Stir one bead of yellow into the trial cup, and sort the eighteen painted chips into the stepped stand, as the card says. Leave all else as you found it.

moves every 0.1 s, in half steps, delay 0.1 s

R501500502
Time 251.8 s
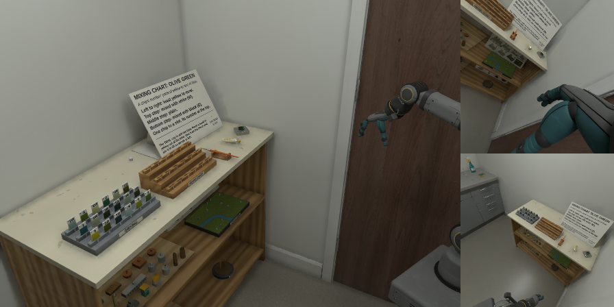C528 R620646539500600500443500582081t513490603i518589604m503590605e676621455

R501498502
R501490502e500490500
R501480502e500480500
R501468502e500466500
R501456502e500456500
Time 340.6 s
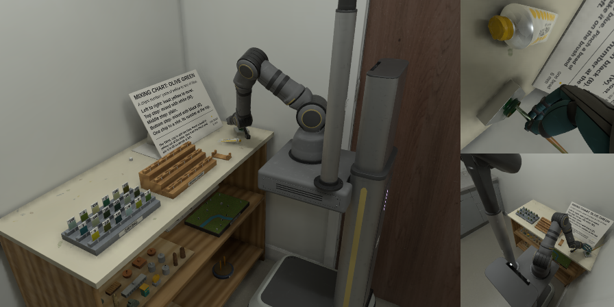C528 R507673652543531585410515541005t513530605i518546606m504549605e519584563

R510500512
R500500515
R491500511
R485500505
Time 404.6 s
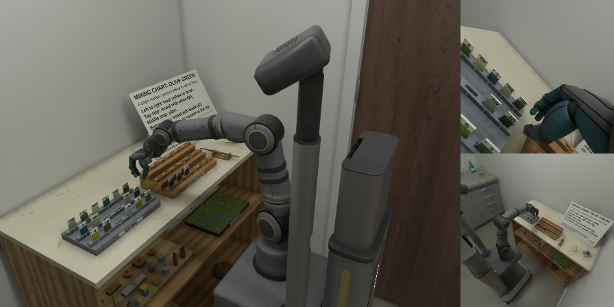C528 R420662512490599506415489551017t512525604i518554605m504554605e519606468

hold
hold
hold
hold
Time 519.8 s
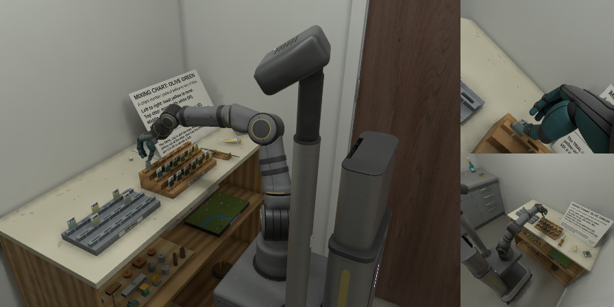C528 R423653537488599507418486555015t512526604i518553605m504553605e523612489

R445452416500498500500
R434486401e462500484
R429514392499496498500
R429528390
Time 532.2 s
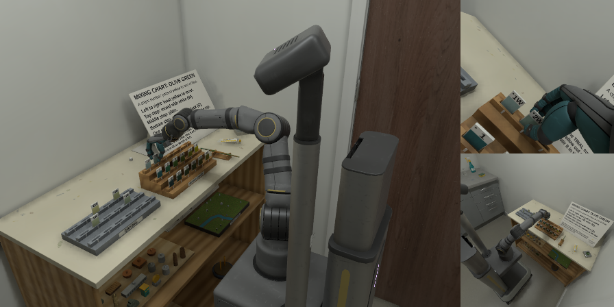C528 R429663547484599506414483549016t512525604i518554605m504553605e529615497

R500482500
R500460500
R499432498
R497414490e498496492
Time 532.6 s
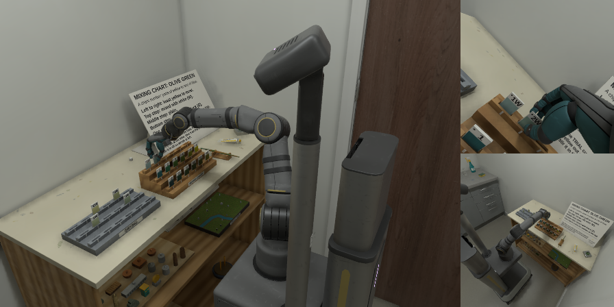C528 R429659547484599506414483549016t512525604i518554605m504553605e529615496

R486416462
R475434430499502498500
R464472402499502496500
R459510387500502494500
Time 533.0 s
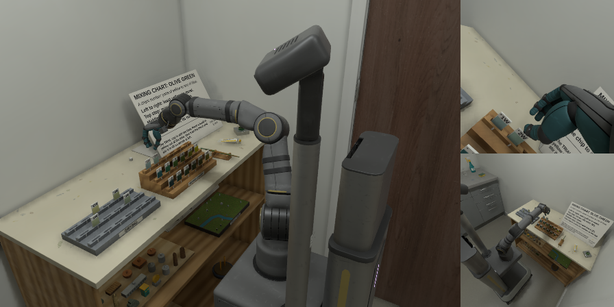C528 R427647540485599506415484549016t512525604i518554605m504553605e527612491

R457536381
R457548381501502496500
R458552383499502496500
R459554387498502494500
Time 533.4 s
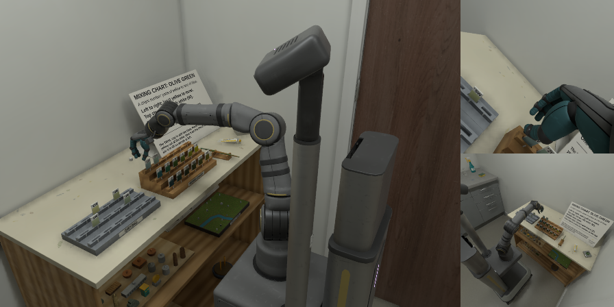C528 R420652521487599506415486550016t512525604i518554605m504553605e523608482

R463550398
R470544415
R476542436499500498500
R484538455
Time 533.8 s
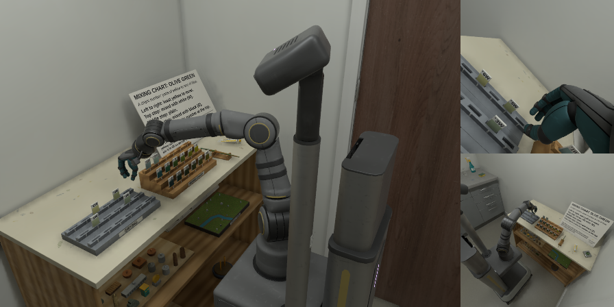C528 R414660505490599506415488551016t512525604i518554605m504553605e519608478

R489528472
hold
hold
hold
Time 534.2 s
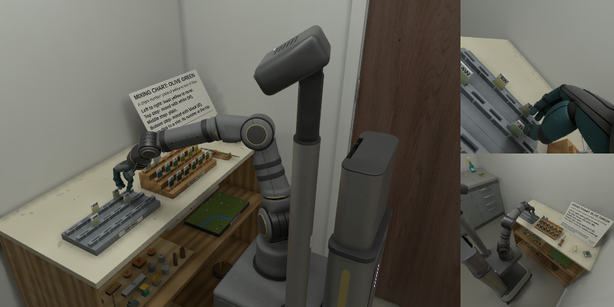C528 R412665500490599506415489551016t512525604i518554605m504553605e517608478

hold
R501520502e499502509
R502538499e495504512
R502552499
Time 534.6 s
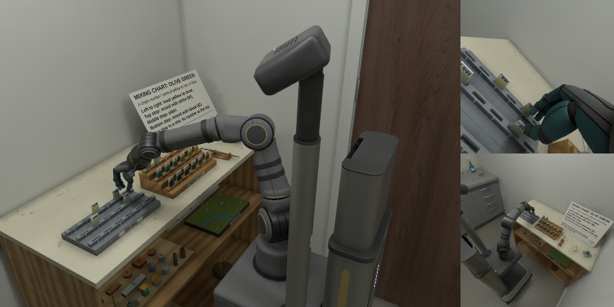C528 R412666500490599506415489551016t512525604i518554605m504553605e517608479

R500548500
R500536500
hold
hold
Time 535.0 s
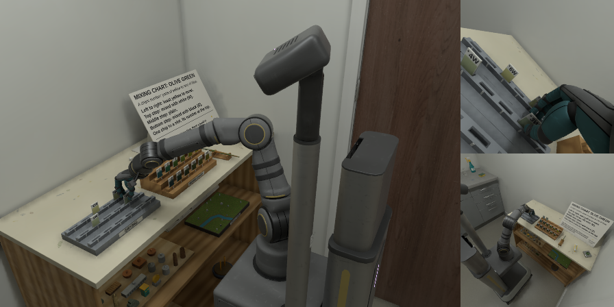C528 R412673500490599506415489551016t512525604i518554605m504553605e516609480

Rt500501500i500497500m500498500
Rt500504500i500495500m500496500
R501498502i500495500m500496500
Ri500494500m500495500
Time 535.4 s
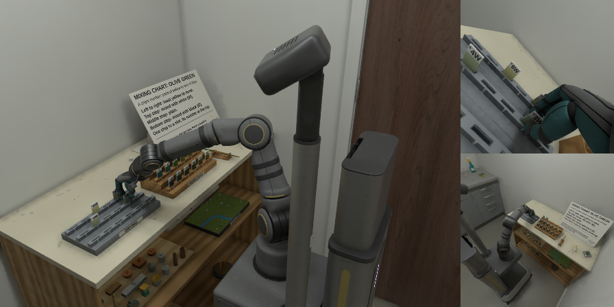C528 R412674500490599506415489551011t512527604i518551606m504551605e516609480

Rt500503501i500494500m500495500
Rt500503501i500494500m500495500
Rt500504500i500495499m500495500
Rt500506500m500496500
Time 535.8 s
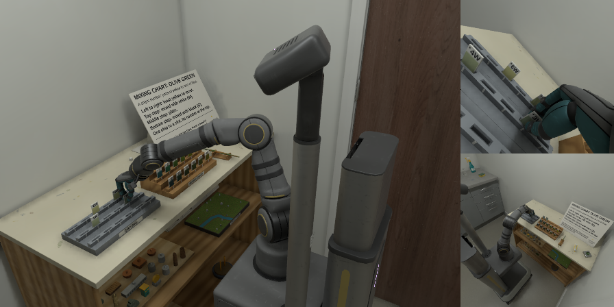C528 R412674500490599506415489551002t512530605i518544606m504545605e516609480

Rt500502499m499500500
Rt502515494i499490496m500497497
Rt504527486i498481491m500492495
Rt505534480i497476487m501489493
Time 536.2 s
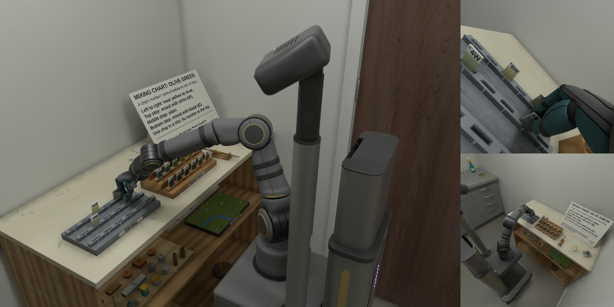C528 R412674500490599506415489551000t512533604i518543605m503544605e516609480

Rt505532481
Rm502489494
hold
hold
